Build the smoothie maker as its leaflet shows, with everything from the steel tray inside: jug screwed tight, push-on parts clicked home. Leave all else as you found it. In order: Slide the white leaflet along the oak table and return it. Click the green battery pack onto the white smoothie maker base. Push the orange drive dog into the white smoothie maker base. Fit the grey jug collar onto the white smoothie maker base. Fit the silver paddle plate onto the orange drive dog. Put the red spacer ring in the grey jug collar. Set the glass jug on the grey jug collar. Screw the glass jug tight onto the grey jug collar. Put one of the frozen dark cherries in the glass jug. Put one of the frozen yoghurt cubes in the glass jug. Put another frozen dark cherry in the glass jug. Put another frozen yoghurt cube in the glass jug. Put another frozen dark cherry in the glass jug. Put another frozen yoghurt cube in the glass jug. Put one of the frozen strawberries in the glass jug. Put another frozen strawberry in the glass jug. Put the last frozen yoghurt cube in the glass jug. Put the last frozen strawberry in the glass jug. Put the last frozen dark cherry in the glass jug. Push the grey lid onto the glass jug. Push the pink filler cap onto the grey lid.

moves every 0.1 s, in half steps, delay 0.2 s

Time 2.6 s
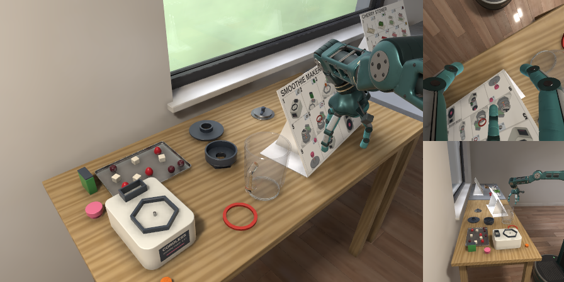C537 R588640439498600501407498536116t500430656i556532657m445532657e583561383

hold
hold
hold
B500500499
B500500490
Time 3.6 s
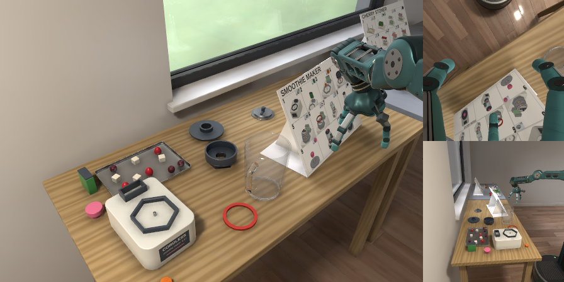C537 R603640441498600501410498544145t500419652i570540652m430540652e590561385

B500500433
B500500440
B500500452
B500500469
R496500501 B501500487
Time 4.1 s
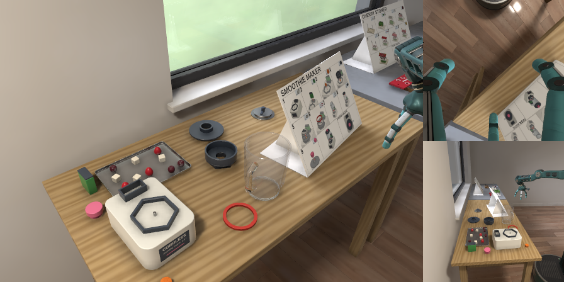C537 R640640437498600502423498564145t500419652i570540652m430540652e614562386

R494500500 B509500499
B523500505
B538500507
B550500509
B556501510
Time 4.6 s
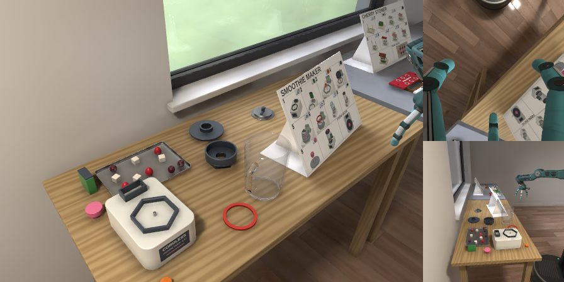C537 R644640439498600502425497567145t500419652i570540652m430540652e618561390

B557501510
B551500507
B540500505
B525500504
B510500502
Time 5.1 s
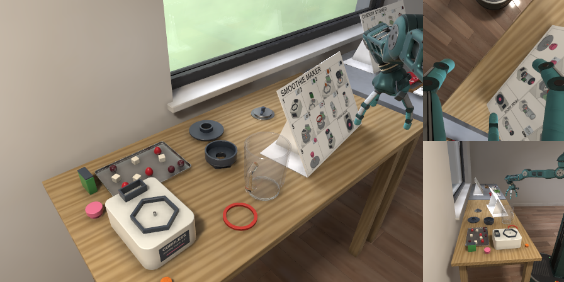C537 R629641468499600501423498564145t500419652i570540652m430540652e605561416

B502500500
B500500500
B502500500
B504500500
B505500501
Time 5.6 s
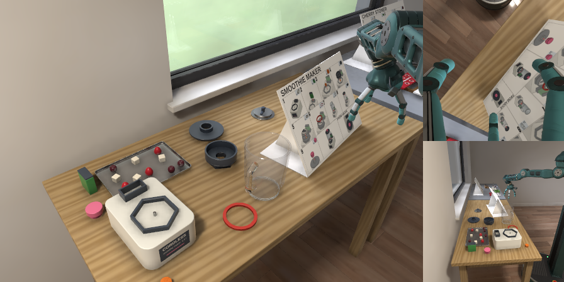C537 R626640473498600502423498564145t500419652i570540652m430540652e602561422

B506500501
B507500501
B508500501
B508500502
B509500502
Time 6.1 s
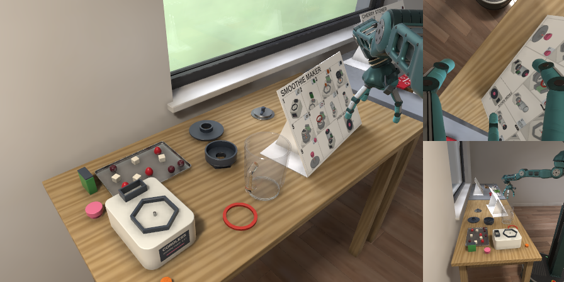C537 R624641476499600502423498564145t500419652i570540652m430540652e601561425

B510500502
B510500501
B510500501
B511500502
B511500502
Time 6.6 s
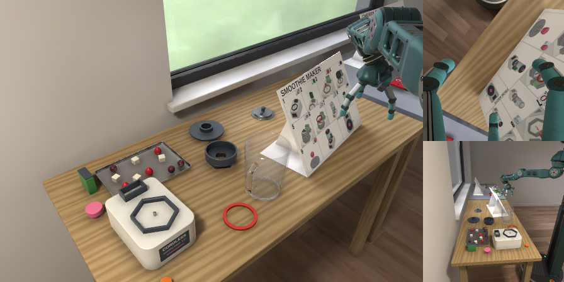C537 R621641481499600502422498563145t500419652i570540652m430540652e599561429

B511500502
B511500502
B511500502
B511500502
B511500501
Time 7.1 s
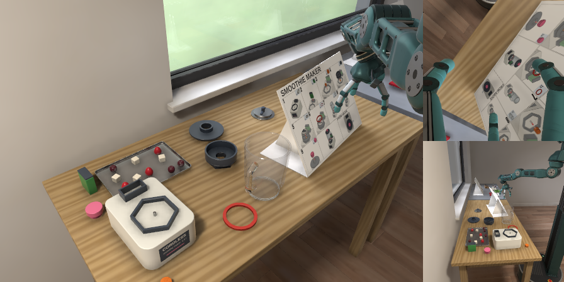C537 R618640487498600502422498563145t500419652i570540652m430540652e596561435

B510500501
B509500501
B508500502
B508500501
B507500501
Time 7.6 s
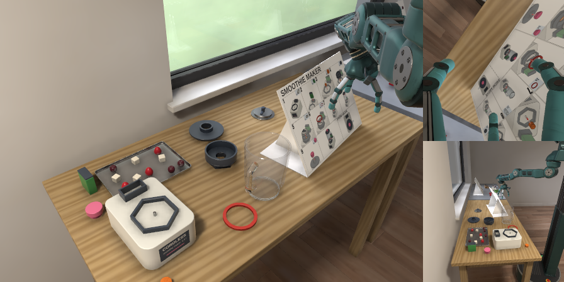C537 R615640492498600502422498562145t500419652i570540652m430540652e593561440

B507500501
B506500501
B505500501
B503500500
B502500500
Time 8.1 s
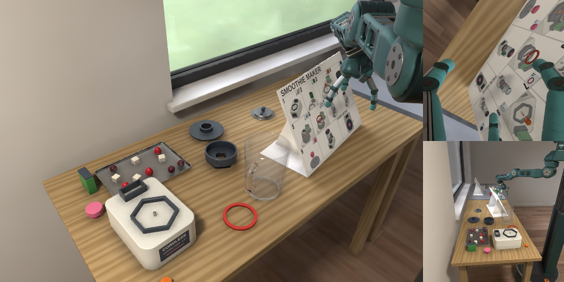C537 R614640495498600502421498562145t500419652i570540652m430540652e591561443

hold
hold
hold
B501500500
hold
B502500500
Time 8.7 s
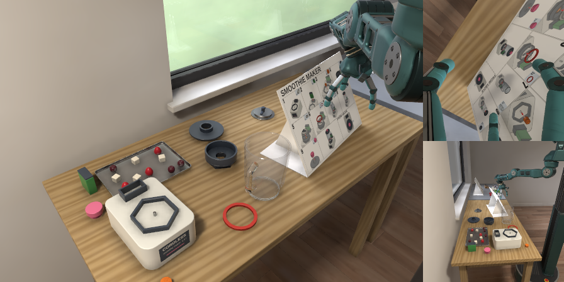C537 R613640496498600502421498562145t500419652i570540652m430540652e591561444

hold
B502500501
B503500501
B503500501
B503500500
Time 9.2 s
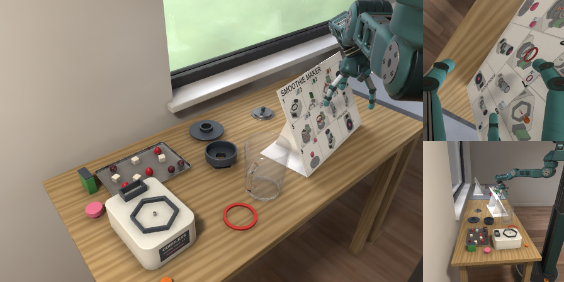C537 R613640497498600502421498562145t500419652i570540652m430540652e590561445

B503500500
B504500501
B504500501
B505500501
B505500501
